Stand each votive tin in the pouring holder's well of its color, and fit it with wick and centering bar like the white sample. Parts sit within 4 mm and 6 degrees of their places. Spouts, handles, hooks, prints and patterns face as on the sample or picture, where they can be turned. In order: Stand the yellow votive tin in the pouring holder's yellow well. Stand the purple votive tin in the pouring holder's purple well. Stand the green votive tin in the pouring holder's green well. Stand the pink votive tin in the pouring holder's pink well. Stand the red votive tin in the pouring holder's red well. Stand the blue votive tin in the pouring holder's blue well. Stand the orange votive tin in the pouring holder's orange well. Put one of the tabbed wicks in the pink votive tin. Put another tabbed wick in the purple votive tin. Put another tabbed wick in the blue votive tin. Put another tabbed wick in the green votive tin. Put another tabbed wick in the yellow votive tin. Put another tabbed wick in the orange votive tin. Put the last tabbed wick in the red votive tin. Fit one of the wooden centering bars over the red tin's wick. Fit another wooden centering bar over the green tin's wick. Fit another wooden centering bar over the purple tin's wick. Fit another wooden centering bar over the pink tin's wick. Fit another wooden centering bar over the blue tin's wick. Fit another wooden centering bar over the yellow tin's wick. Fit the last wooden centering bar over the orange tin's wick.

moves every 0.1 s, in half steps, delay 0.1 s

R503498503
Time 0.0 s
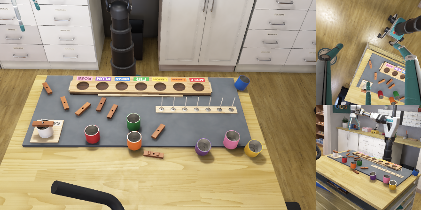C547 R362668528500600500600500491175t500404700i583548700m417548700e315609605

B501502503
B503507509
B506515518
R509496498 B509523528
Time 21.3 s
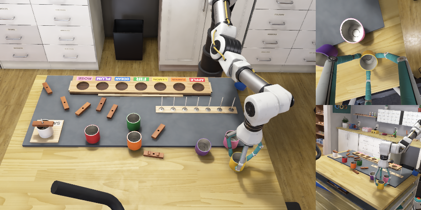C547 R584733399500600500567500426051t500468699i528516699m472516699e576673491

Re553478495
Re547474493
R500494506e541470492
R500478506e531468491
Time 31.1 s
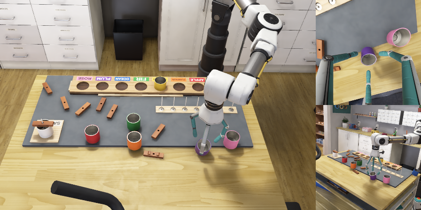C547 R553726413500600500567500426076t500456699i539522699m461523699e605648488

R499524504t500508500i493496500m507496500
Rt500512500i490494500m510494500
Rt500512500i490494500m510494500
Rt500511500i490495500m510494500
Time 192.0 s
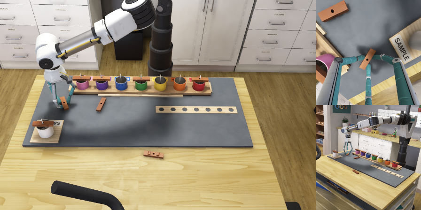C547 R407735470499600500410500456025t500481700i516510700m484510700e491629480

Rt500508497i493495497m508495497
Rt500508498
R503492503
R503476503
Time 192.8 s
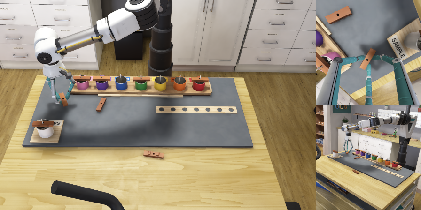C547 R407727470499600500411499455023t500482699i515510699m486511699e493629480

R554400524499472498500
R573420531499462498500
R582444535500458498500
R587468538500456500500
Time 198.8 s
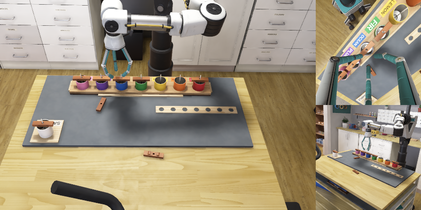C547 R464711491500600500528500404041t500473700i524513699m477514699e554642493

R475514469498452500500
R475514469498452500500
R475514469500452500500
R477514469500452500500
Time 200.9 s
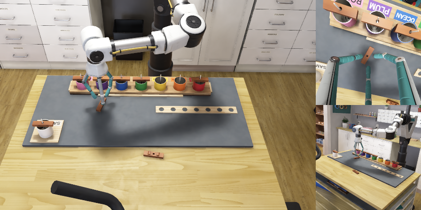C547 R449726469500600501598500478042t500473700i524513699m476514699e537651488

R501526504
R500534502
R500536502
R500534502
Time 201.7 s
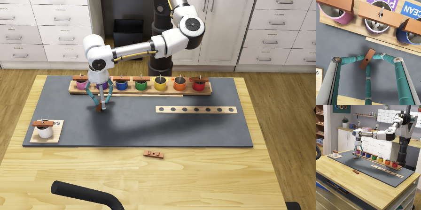C547 R449735469500600500598500478028t500480700i518510700m482511700e537654489

Rt500504498i495497498m505496498
hold
Rt500507498i493496498m506496498
R499494504m506496498
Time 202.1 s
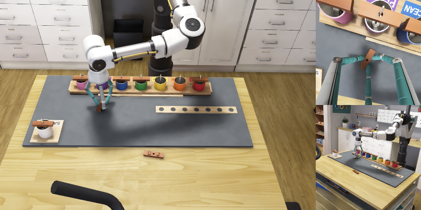C547 R449735469500600500598500478024t500481699i516510699m484510699e537654489

R499486504
R499466504
R501442504500502500500
R507416506500506500500
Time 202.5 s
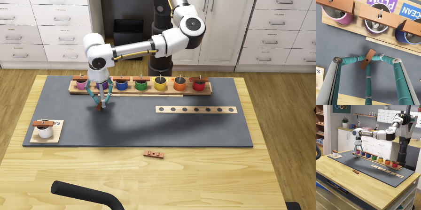C547 R449732469499600500598500478023t500481699i514510699m485510699e537654489

R520402511500512500500
R540400520500524498500
R559412529500536498500
R572438535500544498500
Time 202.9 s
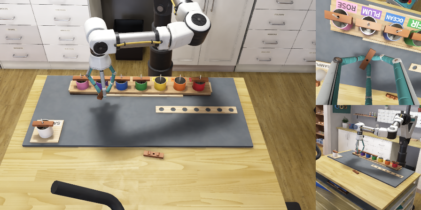C547 R454717471499600500595501469023t500481699i514510699m485510699e541650489

R576462535500546500500
R578480536500548500500
R577486538500548500500
R577490538500548498500
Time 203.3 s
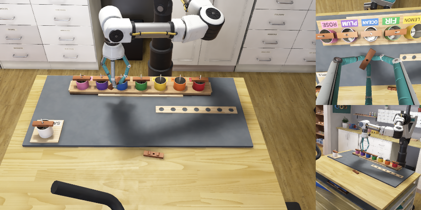C547 R467710477499600500583501444023t500481699i514510699m485510699e554647494

R577490538500548498500
R577490538500548498500
R578490536500548500500
R578490536500548500500
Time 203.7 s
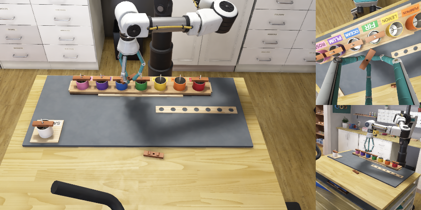C547 R481709483499600500564500423023t500481699i514510699m485510699e567644502

R578490536500548498500
R575490537500548498500
R575490537500548498500
R577492538500548500500
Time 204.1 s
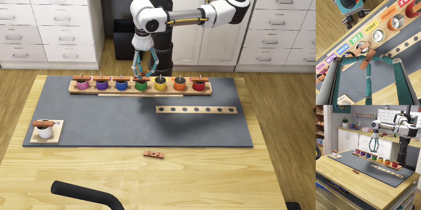C547 R494707489499600500539500408023t500481699i514510699m485510699e579640512

R576494535500546500500
R572500535500544500500
R561508530500538498500
R544520523500530498500
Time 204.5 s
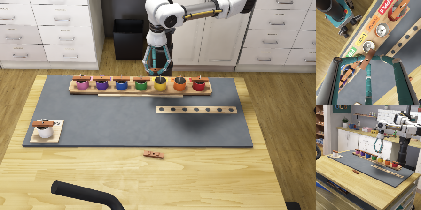C547 R507707494499600500513500401023t500481699i514510699m485510699e590636526

R527522515500518498500
R512516509500510500500
hold
hold
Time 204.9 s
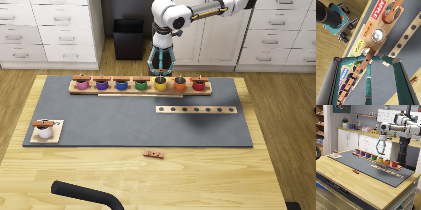C547 R512711497499600500502500400023t500481699i514510699m485510699e594636534

hold
R500498502
R499506504500498498500
R501516504
R499524506
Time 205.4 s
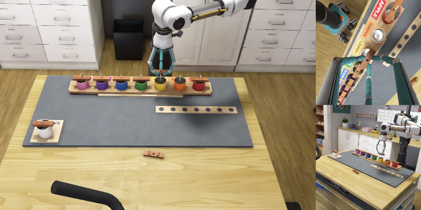C547 R512711497500600500502500400023t500481699i514510699m485510699e594636534

R499528504
R499532504
R500534502
R500532502
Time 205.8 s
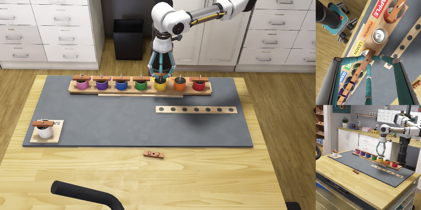C547 R512717497500600500503500400023t500481699i514510699m485510699e594639534

R498526501
R497516503
R499508504
R499502504
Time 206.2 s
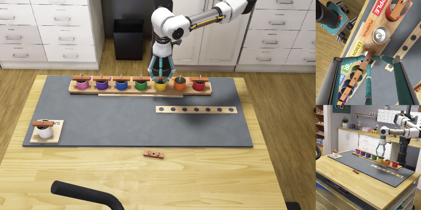C547 R512721497500600500503500400023t500481699i514510699m485510699e593641535

Rt500505499i496496499m504496499
Rt500502500i499498500m502498500
Rt500499500i501500500m499500500
Ri501501500m499501500
Rt500499500i502501500m498501500
Rt500498500i502501500m498501500
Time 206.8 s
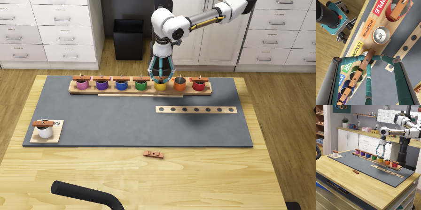C547 R512722497500600500503500400025t500480699i515511699m484511699e593642535

Rt500496500i504502500m496502500
Rt500496500i505502500m495502500
Rt500497500i505501500
hold
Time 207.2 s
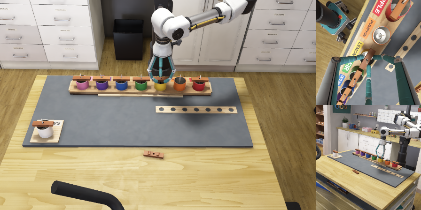C547 R512722497500600500503500400034t500476699i519513699m480513699e593642535

Rm499500500
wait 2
R500492502
R500474502
R498454501
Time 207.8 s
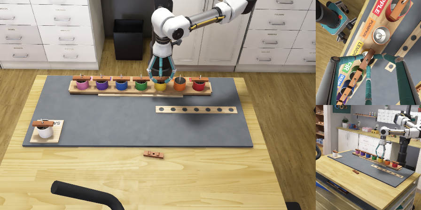C547 R512721497500600500503500400038t500474700i522513699m478513699e593642535

R498440500
R496442483498500500500
R494458449494502500500
R492478416491504502500
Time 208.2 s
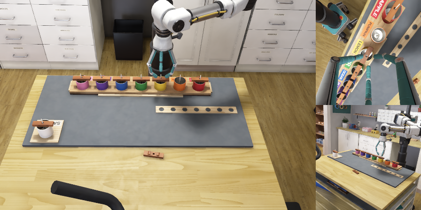C547 R512712495500600500503500400038t500474700i522513699m478513699e594637534

R488498392489506501500
R488514382487508501500
R487522377485508500500
R488524375483508502500
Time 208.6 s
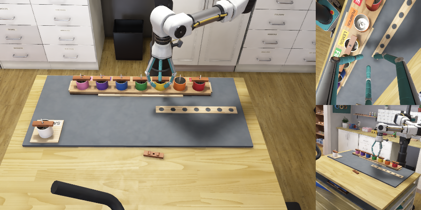C547 R511712476499600494499494400038t500474700i522513699m478513699e590637526

R490524376483506502500
R490524376485506500500
R489524378485506500500
R487524377484506500500
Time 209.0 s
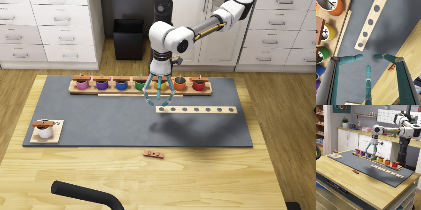C547 R509717454498599486495486401038t500474700i522513699m478513699e584639518

R489524378484508500500
R489524378484508500500
R490524376484508500500
R489526380484506500500
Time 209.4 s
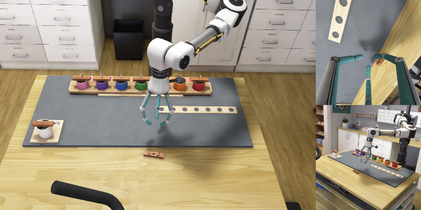C547 R507722431497598478491478403038t500474700i522513699m478513699e576643510

R490532390485506500500
R491536411487504501500
R494536441
R498530468
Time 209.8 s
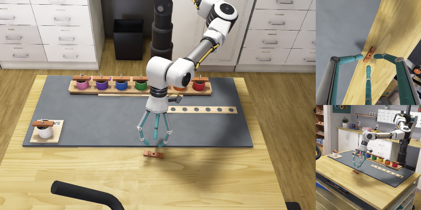C547 R506728412495596471488471405038t500474699i522513699m478513699e567647503

R499516489496500499500
R498506500
hold
hold
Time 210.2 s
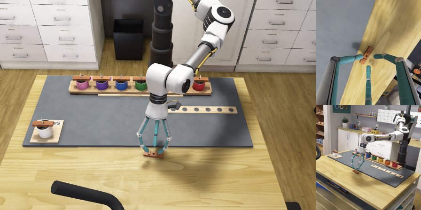C547 R506731409496595470487469406038t500474699i522513699m478513699e565649502

hold
R499496504500502500500
R500494506500504500500
R500500506
R500514502
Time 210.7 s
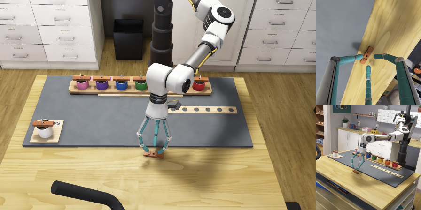C547 R506731410495595470486469406038t500474700i522513699m478513699e565649502

R497528495
R496534491
R498532491t500504500i496498500m503498500
Rt500510500i492495500m508495500
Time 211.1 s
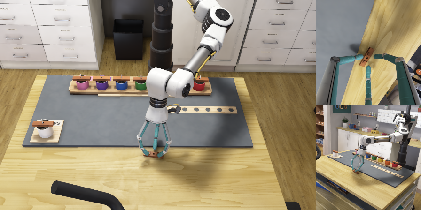C547 R506736409495595470486469406038t500474699i522513699m478513699e564651502

R498506500t500502499i498498499m502498499
Rt500505498i493496498m507496498
R497498503t500505498i494496498m506496498
hold
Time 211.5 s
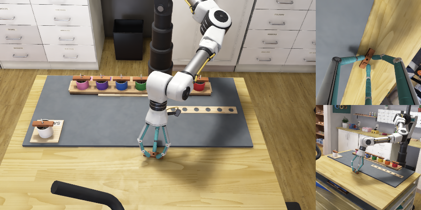C547 R506738408495595470486469406023t500481698i515509698m485509698e562653502

hold
hold
R500478508
R498458518
R490444539508500500500
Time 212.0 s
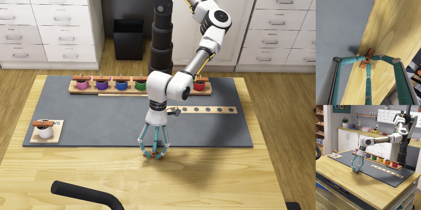C547 R506737408495595470486469406021t500482698i514509698m486509698e563653502

R481442561519496499500
R466454586531494500500
R455466604537492499500
R450478617542490498500e476492480
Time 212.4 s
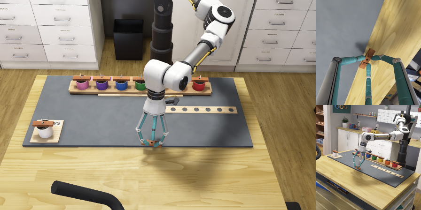C547 R503729417496597478487478403021t500482698i514509698m486509698e565648502

R451486622544490497500e470498478
R450490624546490497500e468504480
R451492622546490497500
R452496618546490497500
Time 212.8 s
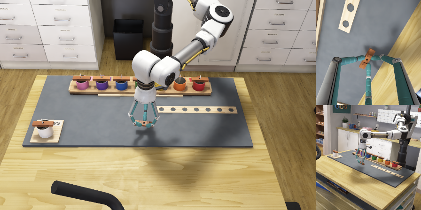C547 R495727439497600503493502400021t500482698i514509698m486509698e562648500

R456500611547492495500
R462504596549492496500
R466510578549494496500e445516474
R473516557546496497500e442504469
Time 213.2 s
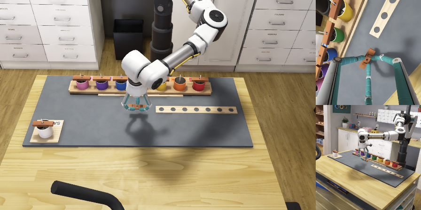C547 R487726460499596529499529404021t500482698i514509698m486509698e557651497

R483520537542498498500e441504471
R491518520533498500500
R495514511523498500500
R497518505513500499500
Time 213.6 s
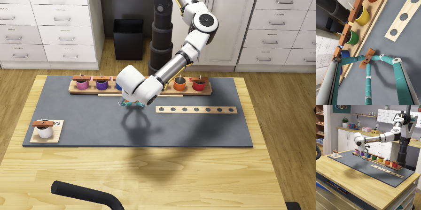C547 R484729469499585552501552415021t500482698i514509698m486509698e548652493

R499526504
R499528504
R499526504
R499516504
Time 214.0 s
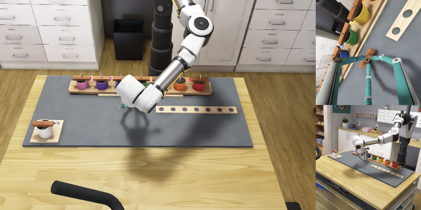C547 R483733469499582557501557418021t500482698i514509698m486509698e545655493

hold
R499502498
R500502492
R500502485
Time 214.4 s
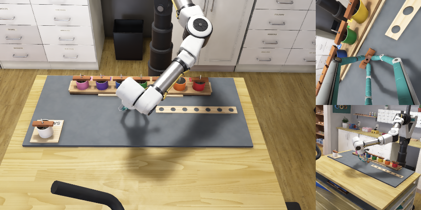C547 R483735469499582557501557418021t500481698i514509698m486509698e544656493

R500502485
R499502489
R499504496t500504500
Rt500502500i501501500m499501500
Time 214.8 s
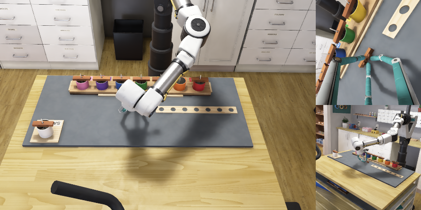C547 R483735467499582557501558418017t500481698i511507698m489507697e542656492

R500502502t500500501i505503502m495503502
R499492496t500498501i507504502m493504502
R500480490t500498501
R500472485496500501500
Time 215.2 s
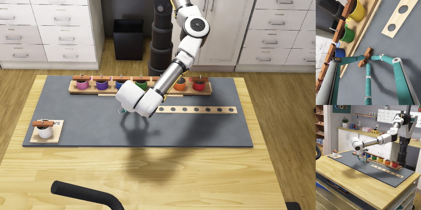C547 R483735466499582557501557418025t500479699i516509699m484509699e541655491

R499468489490500500500t500497500i503502500m497502500
R499472498480500499500t500492500i507504500m493504500
R500476508469500499500t500489500i510506500m490506500
R499480514463500501500e557476518
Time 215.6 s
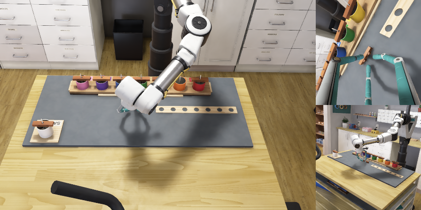C547 R483731463499585553501553415036t500475700i521512699m479512699e544653491

R500480516459500500500
R498482516457500499500
R498482518455500499500
R498482518457500499500
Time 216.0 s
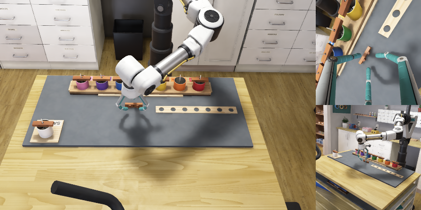C547 R484729464500595532501532405053t500467700i529517699m471517699e555648495

R498484518459500500500
R497486514465500501500
R497490512473500501500
R498492508484500500500
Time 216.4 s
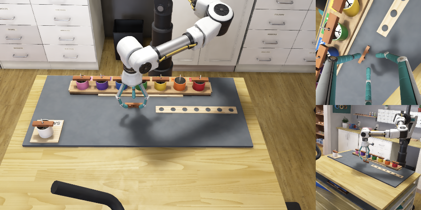C547 R483727464500600507501507400053t500467700i529517699m471517699e563645500

hold
hold
hold
R497500503
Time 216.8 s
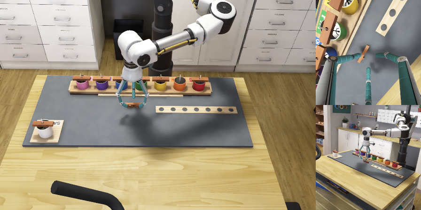C547 R483727464500600500501500400053t500467700i529517699m471517699e565644501

R499510506
R498522508
R498530508
R498534508
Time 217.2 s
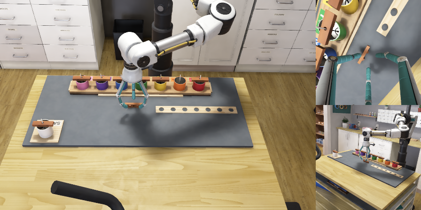C547 R483729465500600500501500400053t500467700i529517699m471517699e565645501

R499534506
R499532506
R497520503
hold
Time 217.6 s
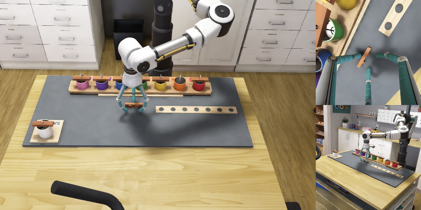C547 R483735466500600500501500400053t500467700i529517699m471517699e564647501

R499500498
R500494494
R499490489
R499486487
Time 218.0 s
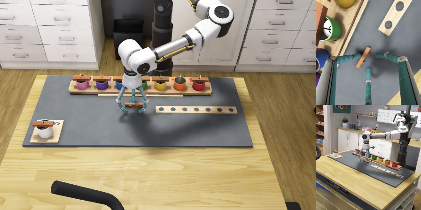C547 R483736465500600500501500400053t500467700i529517699m471517699e564648501

R500484485
R500484484
R499488481
R499490481
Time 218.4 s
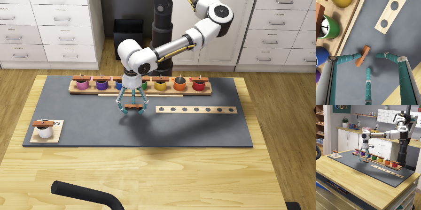C547 R483734462500600500501500400053t500467700i529517699m471517699e563647501

R499492479
R499492481
R499494481
R500494485
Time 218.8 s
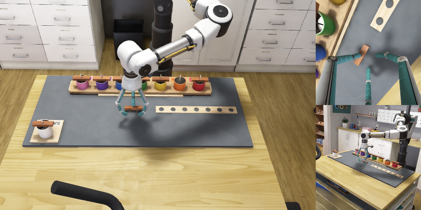C547 R483733458500600500501500400053t500467700i529517699m471517699e562647500

R498482491
R500470502t500503500i498498500m502499500
R499466518t500505500i496497500m504497500
R500470533t500505500
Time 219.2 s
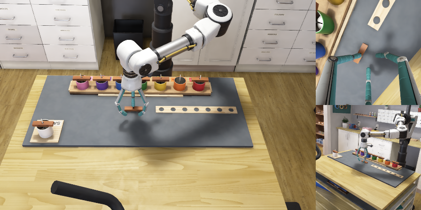C547 R483730456500600500501500400050t500469700i528516699m472516699e562646499

R498478541t500502500m502499500
R498482541t500506498i493496498m507496498
R499488529t500502500i498499500m502499500
Rt500499501i501501501m499500501
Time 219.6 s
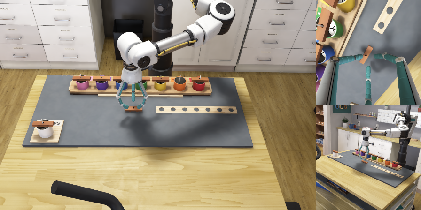C547 R483726462500600500501500400036t500475698i521512698m479512698e564644500

R498496508t500497501
Ri501501500m499501500
hold
hold
R500504502
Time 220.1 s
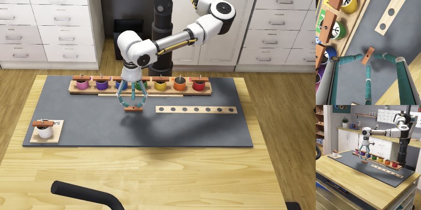C547 R483726463500600500501500400042t500472700i524514699m477514699e565644501

R498516500
R498528500
R498534501
R500536502
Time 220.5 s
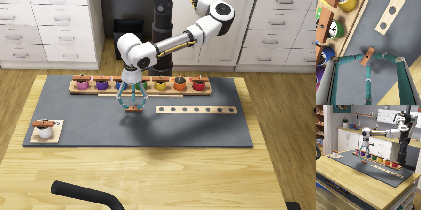C547 R483729463500600500501500400042t500472700i524514699m476514699e564645501

R500534502
R500526502t500506500i496497500m504497500
Rt500511500i491494500m509495500
Rt500512500i490494500m510494500
